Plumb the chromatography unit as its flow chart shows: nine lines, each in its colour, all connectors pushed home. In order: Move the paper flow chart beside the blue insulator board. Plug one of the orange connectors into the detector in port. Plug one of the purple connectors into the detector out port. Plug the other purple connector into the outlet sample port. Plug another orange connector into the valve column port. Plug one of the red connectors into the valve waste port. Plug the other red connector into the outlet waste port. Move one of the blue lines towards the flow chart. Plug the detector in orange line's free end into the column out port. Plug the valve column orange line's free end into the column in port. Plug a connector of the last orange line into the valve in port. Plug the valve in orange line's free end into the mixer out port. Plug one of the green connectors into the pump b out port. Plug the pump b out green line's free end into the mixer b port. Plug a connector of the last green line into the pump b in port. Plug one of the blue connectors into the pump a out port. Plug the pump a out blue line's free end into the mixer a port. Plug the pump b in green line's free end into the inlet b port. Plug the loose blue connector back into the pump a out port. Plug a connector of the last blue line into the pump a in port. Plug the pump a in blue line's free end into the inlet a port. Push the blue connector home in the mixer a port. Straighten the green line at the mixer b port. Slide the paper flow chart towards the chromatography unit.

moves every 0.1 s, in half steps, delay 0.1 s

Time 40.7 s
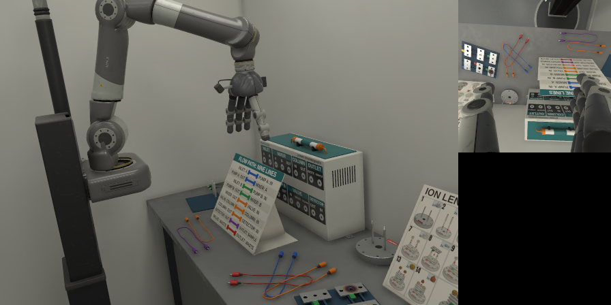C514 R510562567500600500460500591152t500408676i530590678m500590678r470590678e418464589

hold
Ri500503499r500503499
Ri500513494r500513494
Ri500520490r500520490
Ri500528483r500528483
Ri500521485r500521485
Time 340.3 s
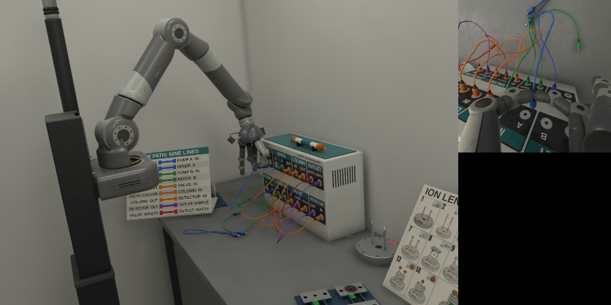C514 R519619654520594473457533584000t500486658i530611667m500508660r470611667e452484627

R515508487i500494503r500495504
R507504493i500493504r500493504
Ri500494503r500496502
Ri500496502r500497501
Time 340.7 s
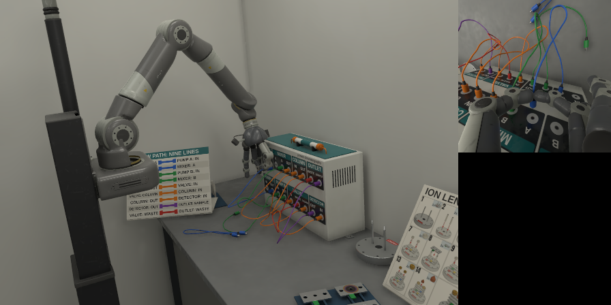C514 R522621651520594472457534584000t500486658i530605671m500508660r470605671e454485627

Rr500497502
hold
hold
R500498502501498496500
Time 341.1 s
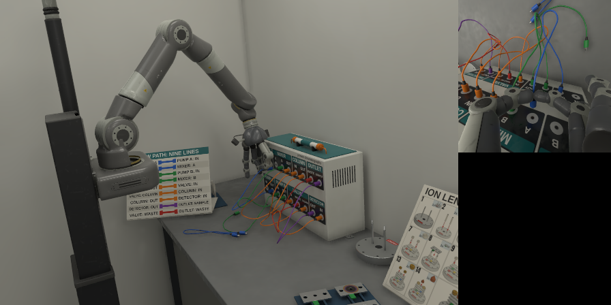C514 R522621651520594472457534584000t500486658i530602672m500508660r470603673e454485627

R500496502504496491500
R498494502507496487500
R498492502507494487500
R498494502506496489500
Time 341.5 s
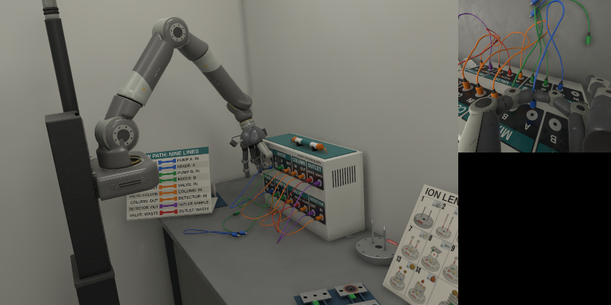C514 R522620651527593476457534584000t500486658i530602672m500508660r470602673e451483627

R498496502503496493500
R498498502503498496500
hold
hold
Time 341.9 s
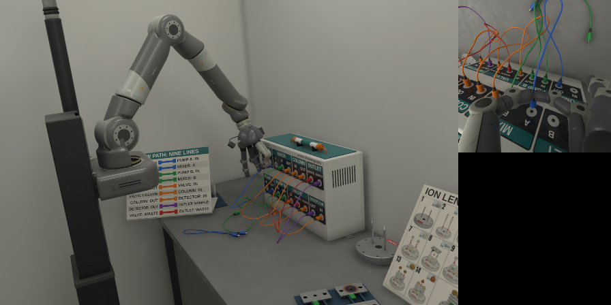C514 R522619652532592479457534584000t500486658i530602672m500508660r470602673e448481626

hold
hold
R506496501
R509494504
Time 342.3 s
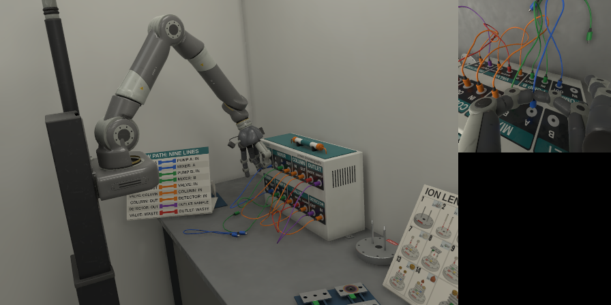C514 R522619652532592479457534584000t500486658i530602672m500508660r470602673e448481626

R511498504
R512502502
R510504502
R508504502
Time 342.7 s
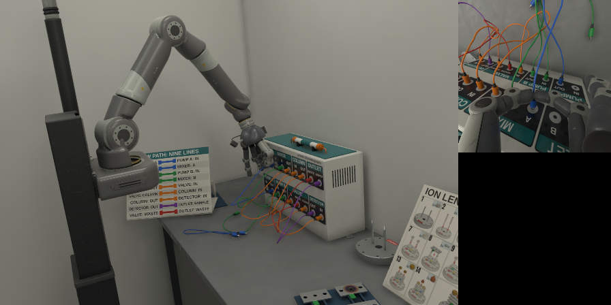C514 R524619653532592479457534584000t500486658i530602672m500508660r470602673e449482626

R506502501
R506500501
R506498503500498500500i500499501
R503498505500496502500i500501500r500501499
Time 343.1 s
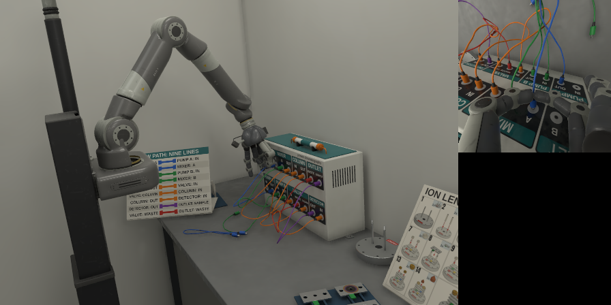C514 R525619653532592479457534584000t500486658i530602672m500508660r470602673e450483627

R501496506500496502500t500503498i500502499m500495497r500503498
R501496506500496500500t500504498m500494497
R501496506m500493496r500501499
R501498506500498500500t500505498m500492496
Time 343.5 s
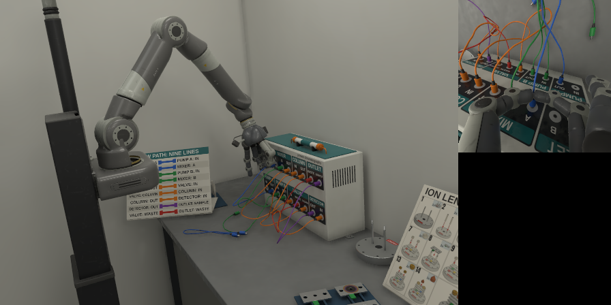C514 R525619653532593480455534583000t500486658i530604671m500508660r470604672e450482626

Rt500506497i500499501m500492495r500499501
Ri500498501m500491495r500498501
Rt500507496i500497502m500490494r500497502
Ri500496502m500489494r500496502
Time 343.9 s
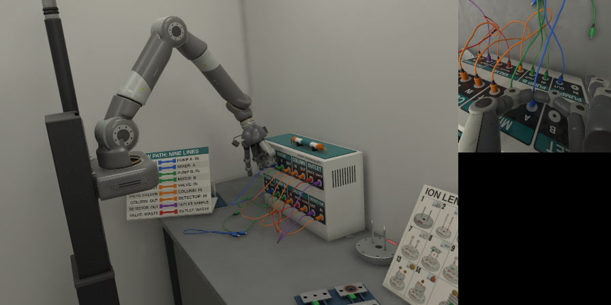C514 R525619654532593479455534582000t500486658i530603672m500508660r470603672e450482626

R503498505t500508495i500500501m500488493r500501500
R503498507500498500500i500505498r500505497
R506498509500496500500t500509495i500507496m500487492r500507496
R510498510500494502500i500506496m500486492r500506496
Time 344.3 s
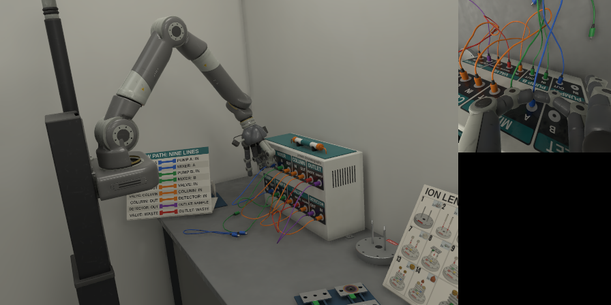C514 R525619654532593479454534582000t500486658i530604672m500508660r470604672e450483626

R514498511t500510494m500486491
R516498511500496500500
R520498512t500511493m500484490
R522498514
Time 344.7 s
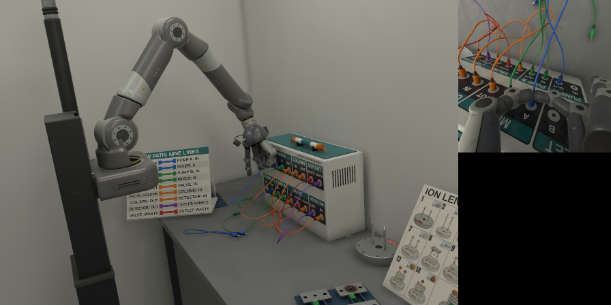C514 R526619654531593479452534581000t500486659i530609669m500507660r470609669e451483626

R520498512t500512493i500499500m500483489
hold
R518496512t500513492i500499501m500481488r500499501
hold
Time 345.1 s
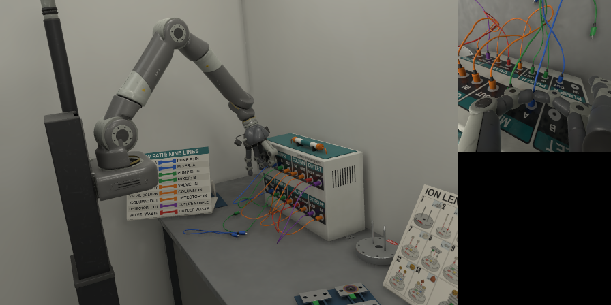C514 R527619655531593479452534581000t500486658i530608669m500508660r470609669e452484627

Rt500514492i500498501m500480487r500498502
hold
Rt500515491i500498501m500479486r500497501
Rt500515490i500499501m500478485r500499500
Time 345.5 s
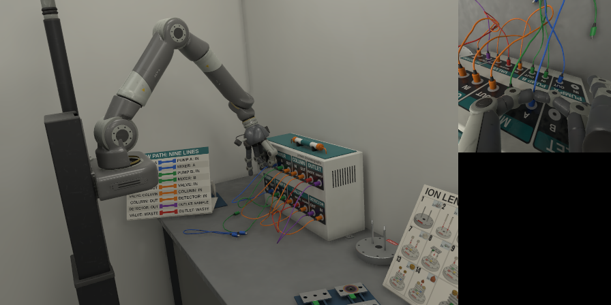C514 R527619655531593479452534581000t500487659i530606670m500508660r470607670e452484627

R511498508i500499501m500477484r500498501
R504500503t500516490i500498501
R502500500t500512492i500502499m500482488r500502499
R502500500t500503496i500512492m500495495r500511492
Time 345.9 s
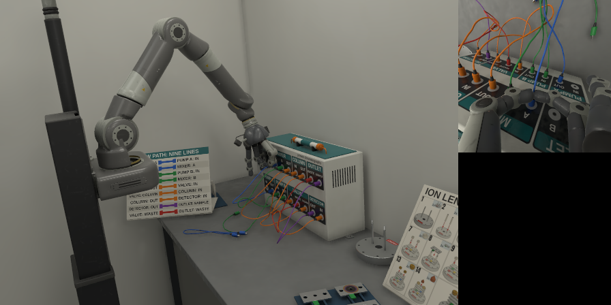C514 R527619655531593480452534581000t500487659i530605671m500508660r470605671e452483627

Rt500496499i500516489m500507499r500516489
Rt500494500i500515489m500510500r500516488
Rt500494500i500510492m500510501r500510492
Rt500494500m500505501
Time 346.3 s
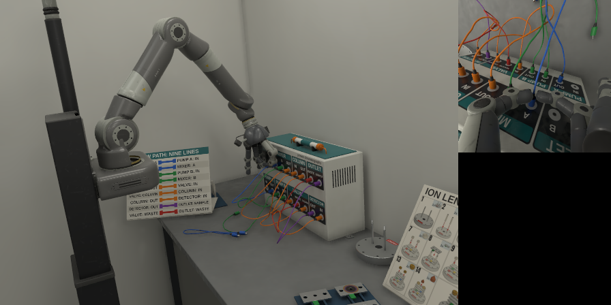C514 R527619655531593480452534581008t500484658i530621660m500515659r470622660e452483626

Rt500495500
R498500500m500501500
R493494503t500497500m500503500
R486488508
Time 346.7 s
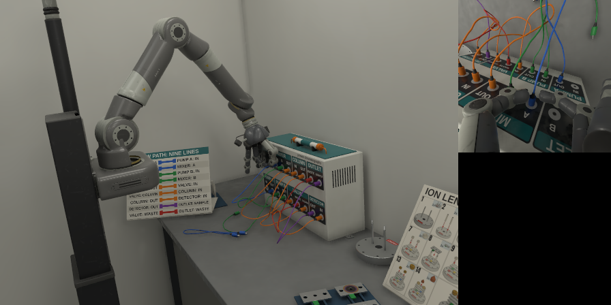C514 R527619655531593480451534581016t500478657i530624657m500518660r470624657e452483626

R472480517
R456474528
R432482546
R415498561
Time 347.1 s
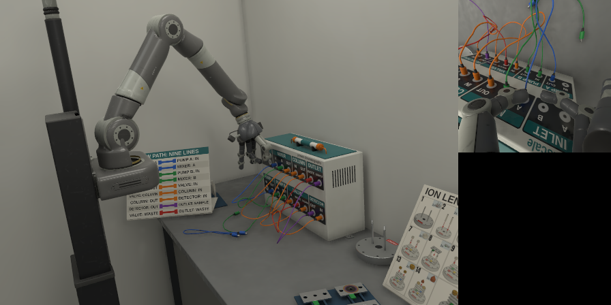C514 R519614660532593480451534581020t500477657i530624657m500520660r470624657e447480626

R410524566502502502500
R411548562504504503500
R423568540507506505500
R438580517511508506500
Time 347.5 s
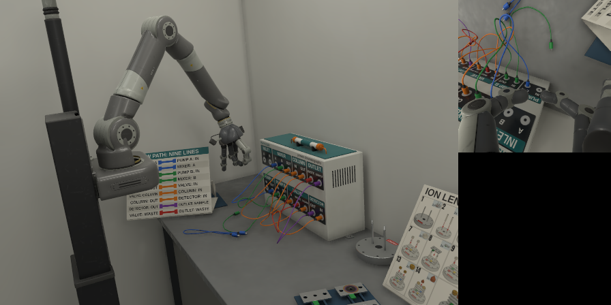C514 R499621674530594482453531582020t500477657i530625657m500520660r470625657e441481634

R455588481520518510500
R467594451532528514500
R477590439538530515500
R483584440538530513500
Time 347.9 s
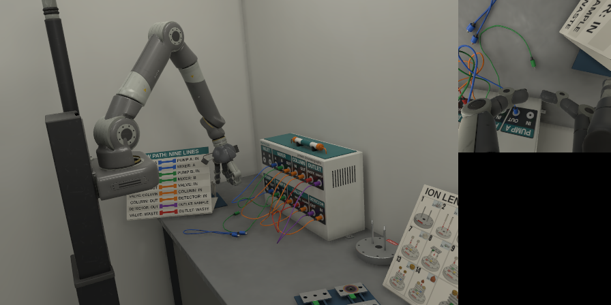C514 R490642668521598494465513593020t500477657i530625657m500520660r470625657e446486637

R490570457529522508500
R495558475518512503500
R498542487510506502500
R501528494
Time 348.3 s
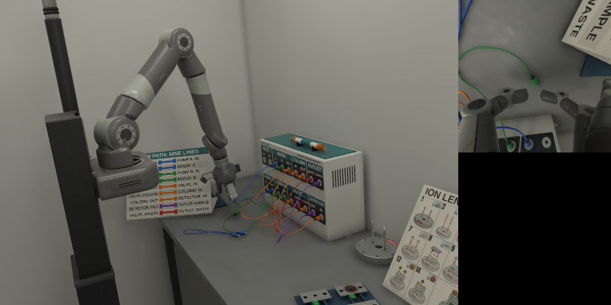C514 R487656661516598510479494598020t500477657i530625657m500520660r470625657e453492640

R503512496
R500504500
hold
hold
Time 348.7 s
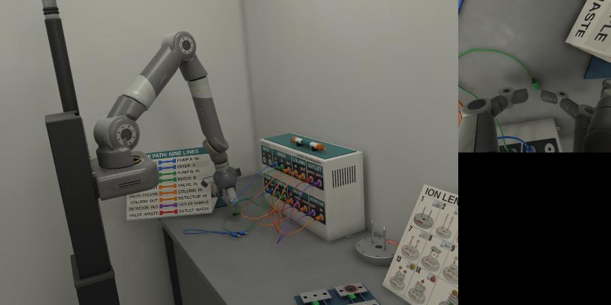C514 R487659661516598511479493598020t500477657i530625657m500520660r470625657e455495642

R496506497
R492512498500498500500
R492522498500496500500
R494532499
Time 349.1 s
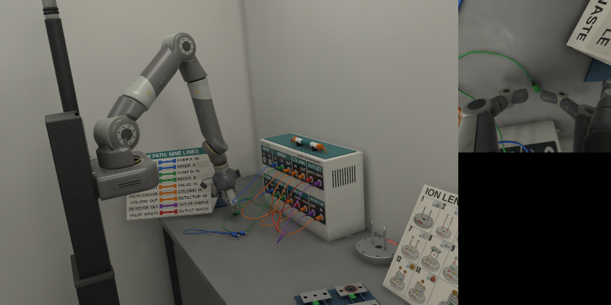C514 R486661661516598511478493597020t500477657i530625657m500520660r470625657e454496644

R496534499
R498530500
R498522502
R500514500
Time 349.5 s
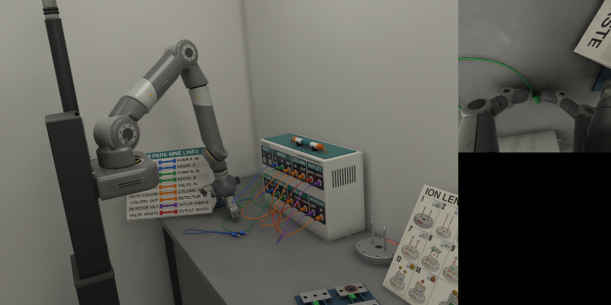C514 R486668660515598511478493597020t500477657i530625657m500520660r470625657e455503650

R500508498
hold
R500502500t500500501
Rt500504501m500496500
Rt500505501m500495500
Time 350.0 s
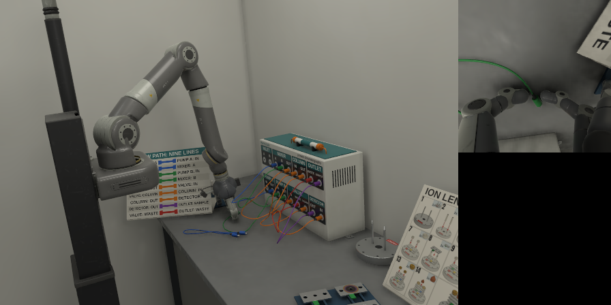C514 R486669660516598511478493597020t500477657i530625657m500520660r470625657e455505652

Rm500495500
Rt500503501m500495500
Rt500503501m500495500
Rm500495500
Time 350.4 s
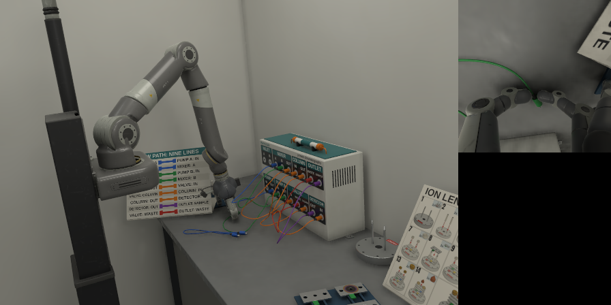C514 R486669660516598511477493597009t500482657i530625657m500514660r470625657e455505652

Rt500503501m500495500
Rt500504500m500495500
Rm500495500
Rt500499500m500499499
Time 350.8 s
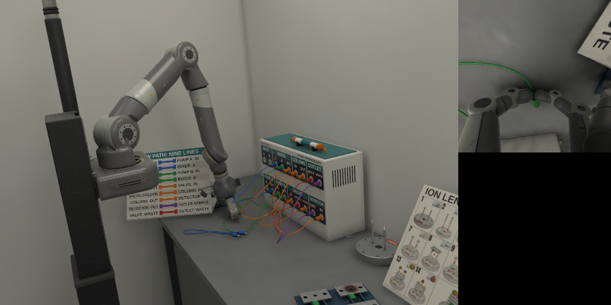C514 R486669660516598511477493597001t500485658i530625657m500509661r470625657e455504652

Rt500502499i500498502m500495497r500498502
Rt500503499i500494505m500494497r500494505
Rt500503499i500493506r500493506
Rr500493506
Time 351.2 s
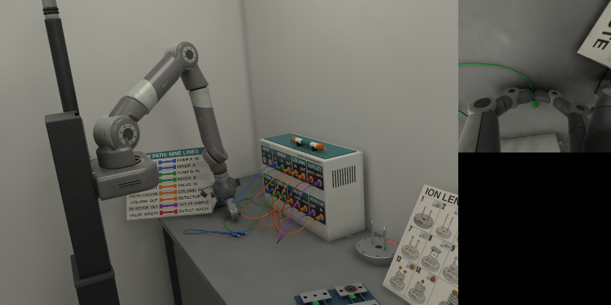C514 R486669660516598511477493597000t500485657i530621660m500508660r470621660e455505652

Ri500494505r500494505
hold
Rt500503499r500498501
R500500500i500497503
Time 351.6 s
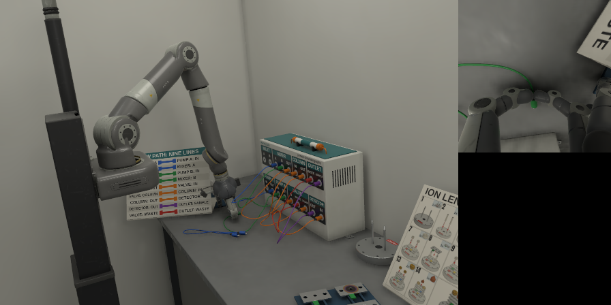C514 R486669660515598511477492597000t500485657i530619662m500508660r470615665e455504651

R500490500r500499500
R502474500i500498501r500498501
R502450498
R504426499
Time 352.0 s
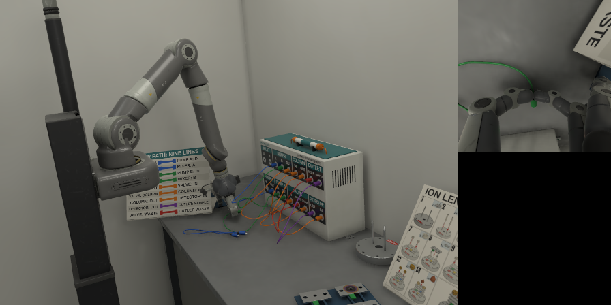C514 R486665661515598511477493597000t500485658i530614666m500508660r470613666e455502649

R506404501498498500500
R510388502
R508378500498500502500e479422378
R508374500498500502500e460430389
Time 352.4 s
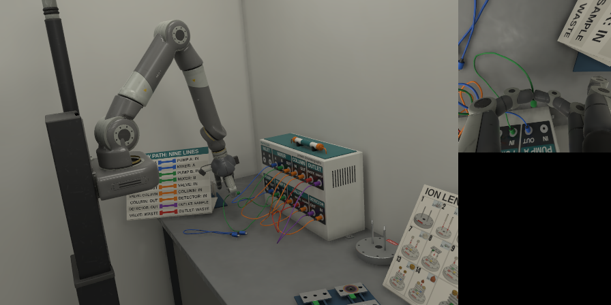C514 R487643661516598510477494597000t500485658i530611668m500507660r470612666e452485630

R505374505495498503500e449442405
R507374507493496503500
R516374511491494502500
R524382513487492502500
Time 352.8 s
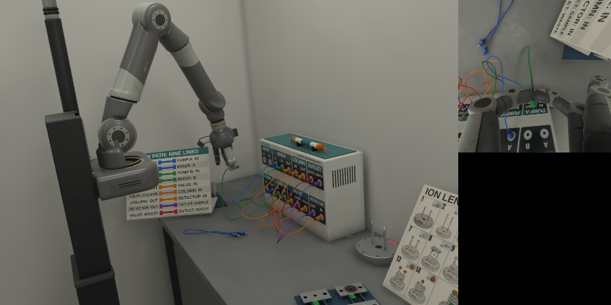C514 R489615661516599507474497597000t500485658i530611668m500507660r470612666e440472610

R533416519484492501500
R543458522479490502500
R554512525473488501500
R563554524470486498500
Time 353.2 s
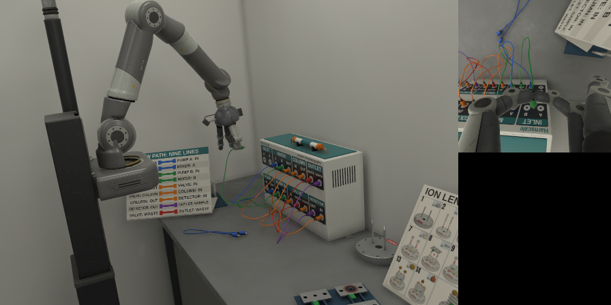C514 R497600665515599495467510594000t500485658i530611668m500507660r470612666e436469608

R549564520470486496500
R530554512472488495500
R525542499481490494500t500504498m500495497r500499501
R532538490489492496500i500505497m500494497r500497502
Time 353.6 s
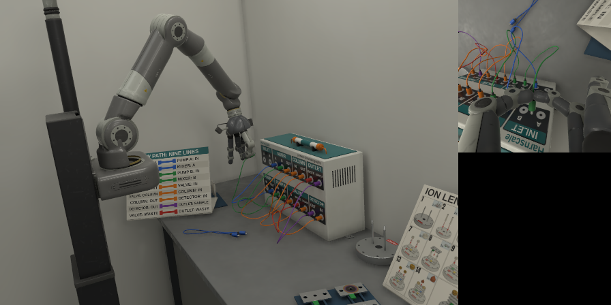C514 R507612668518595475459530586000t500486658i530611668m500507660r470612666e450481622

R540536481494496497500t500504498i500503498m500493496r500494504
R543532476i500499500m500495497r500492505
R533522478i500497502r500492505
R519512485i500496503r500492504
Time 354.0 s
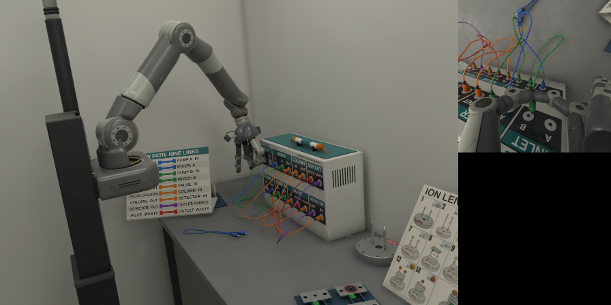C514 R515620663520594472457534584000t500486658i530612667m500507660r470606671e457487626

R507504493i500493504r500494503
Rt500503499i500495503r500496502
Ri500498501
Ri500496502
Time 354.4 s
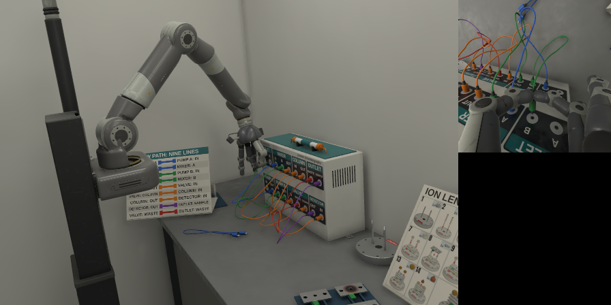C514 R517621662520594472457534584000t500486658i530606671m500507660r470599674e458488626

hold
R503500505
R509500508i500496502
R511500508
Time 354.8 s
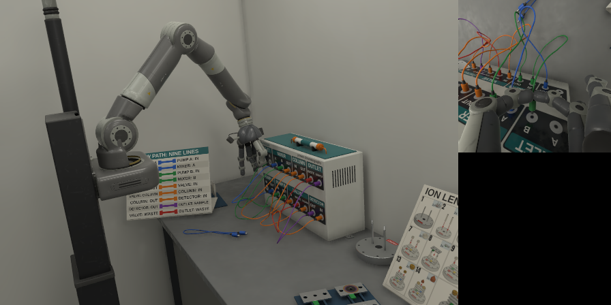C514 R517621663520594472457534584000t500486658i530602673m500507660r470598675e458488626

R511502506
R510504502i500497501
R508504502
R506504501
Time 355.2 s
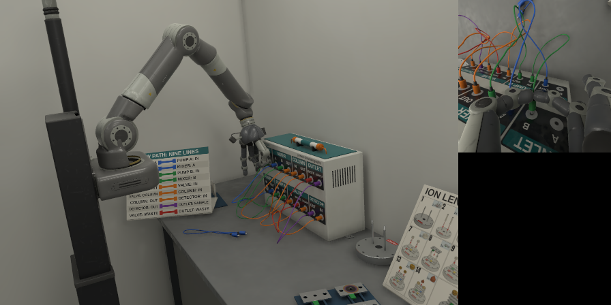C514 R520621664520594472457534584000t500486658i530598675m500507660r470598675e459490627

R506502501
R504496503501498496500
R501492504503494493500t500504498m500494497r500499500
R499488504506492491500i500499501m500493496r500498501
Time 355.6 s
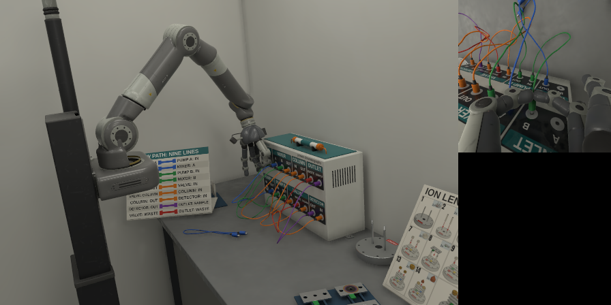C514 R520621664522594473457534584000t500486658i530597675m500507660r470598675e460490627

R499486504506492489500t500505497i500498501m500492495r500498501
R499488506506492489500t500506496m500491494r500498501
R499490506506492491500t500507496m500489493
Rt500508495i500499500m500488492
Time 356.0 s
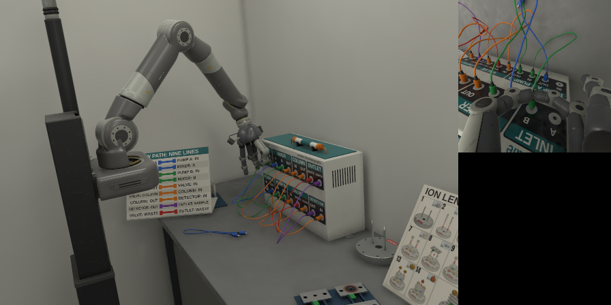C514 R520620665530593478455534583000t500486658i530596676m500507660r470596676e456486626

hold
hold
Rm500488493
Rt500510494i500502499m500485490r500501500
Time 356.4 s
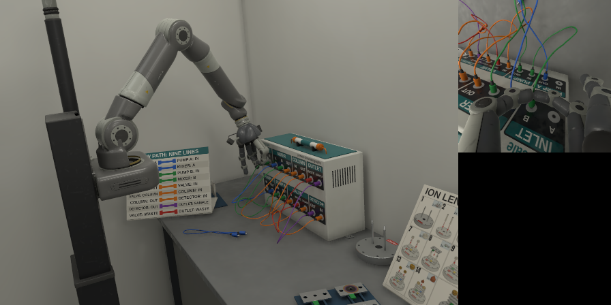C514 R520619665531593479454534582000t500486659i530595676m500507660r470596676e454485625

R503496505500498500500t500517489i500504498m500475482r500504498
R507494507t500519487m500473479
R511494508500496500500m500472478r500502499
R515496509500494500500t500519486i500501500m500471477
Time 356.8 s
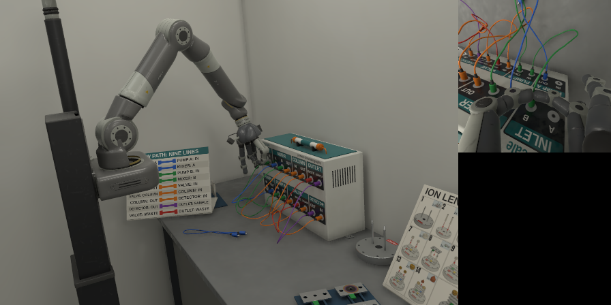C514 R520619665531593479454534582000t500487659i530598674m500507661r470599674e455485625

R519496510t500520486m500470477
R520494512500496498500
R520494514t500521485i500499501m500469475r500499501
R520494512
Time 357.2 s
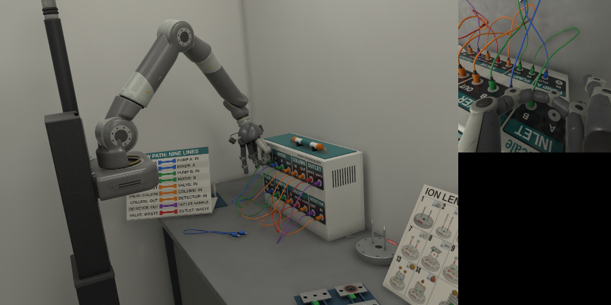C514 R521619666530593479451534581000t500487659i530599674m500507661r470599674e456486625

R522494512t500522484i500498501m500468474r500498501
hold
R522496514i500498501m500466472r500498500
Rt500522483i500498501r500498501
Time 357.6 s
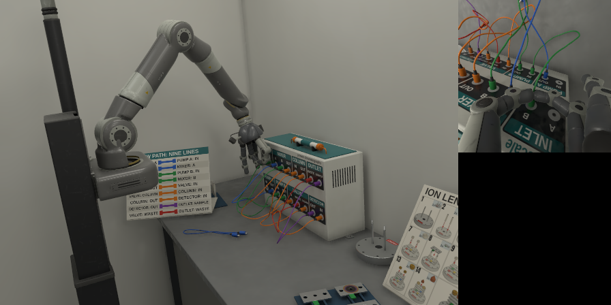C514 R521619666530593479452534581000t500487659i530597675m500507661r470597676e456486625

hold
hold
R513498507
R504498503t500522484m500467473
R502500500t500516488i500507496m500475481r500507496
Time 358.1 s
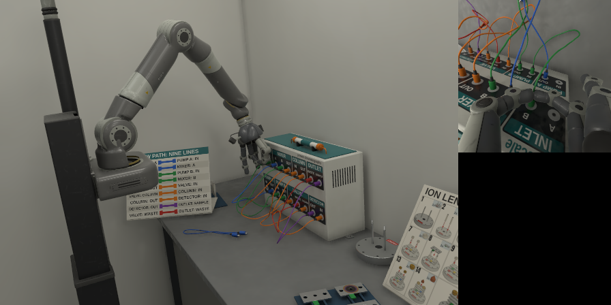C514 R521619666531593479452534581000t500487659i530596676m500507661r470595676e456486625

Rt500504495i500517491m500494493r500517491
Rt500495499i500524485m500508499r500527482
Rt500493499i500520486m500511499r500521485
Rt500493500i500513489m500511501r500511491
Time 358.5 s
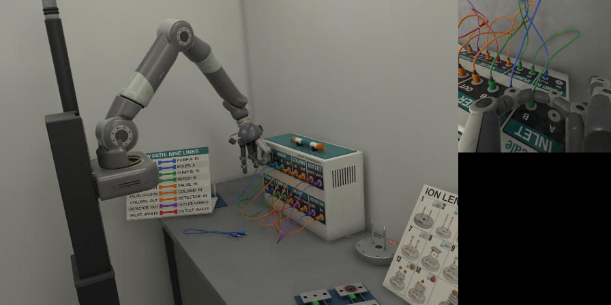C514 R522619665531593480451534580000t500486658i530612668m500508659r470612668e455486625

Rm500506501r500506495
Rt500498500m500501500
R498498500t500501500m500499500
R491492502t500501500
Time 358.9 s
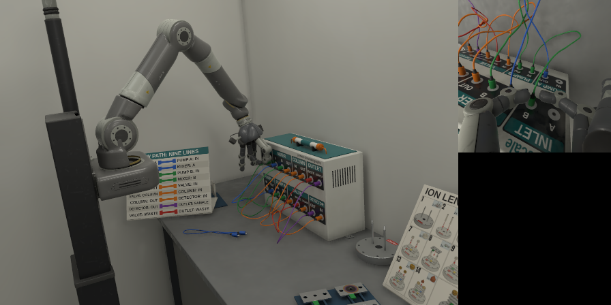C514 R522619666532593480451534580015t500480658i530624657m500518660r470625657e455485625

R483484505500502500500
R473476503502508502500
R467472494506516503500
R463474469509532504500
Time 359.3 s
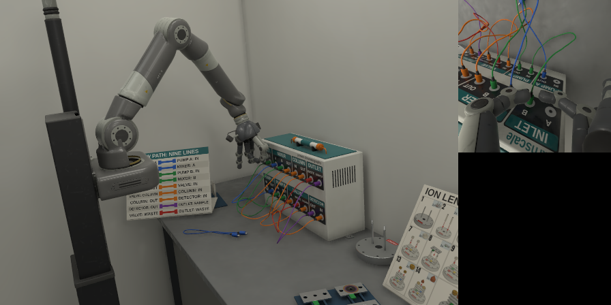C514 R518616666531593480453533582013t500481658i530624657m500517660r470625657e453483624

R462478442515550507500
R472478413523566506500
R482470393526574505500
R487454386524574501500
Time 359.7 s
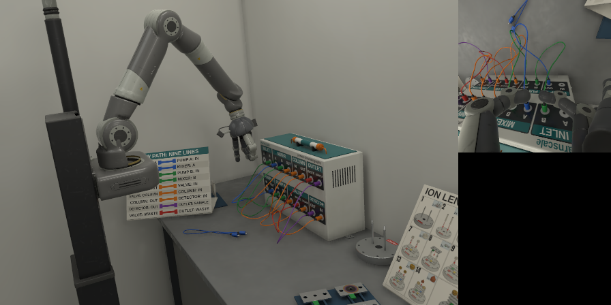C514 R510611655521596482484521596013t500481658i530625657m500517660r470625657e446476615

R488440390523572498500
R485442397521566496500
R482460405518558493500
R476496422513546494500
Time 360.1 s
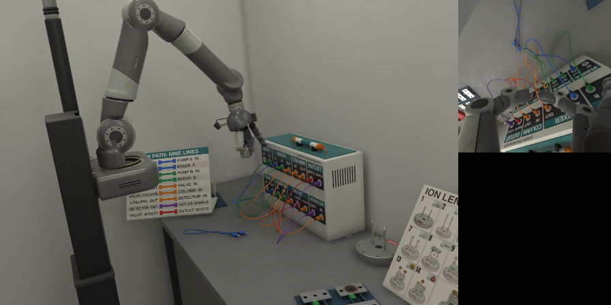C514 R507599631515598491538503593013t500481658i530625657m500517660r470625657e431467601

R470532441509532496500
R465570459505520497500
R459600470502514498500
R459614480500508498500
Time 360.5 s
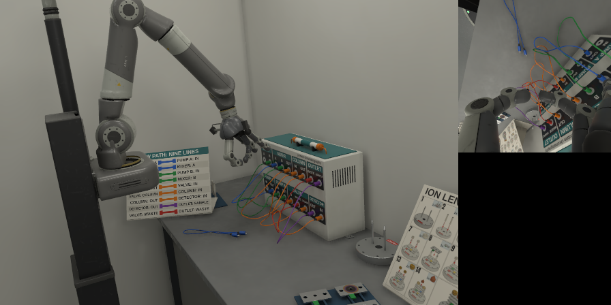C514 R501605617517598495561493579013t500481658i530625657m500517660r470625657e425465597

R461614489
R467600494
R474584497
R476578499
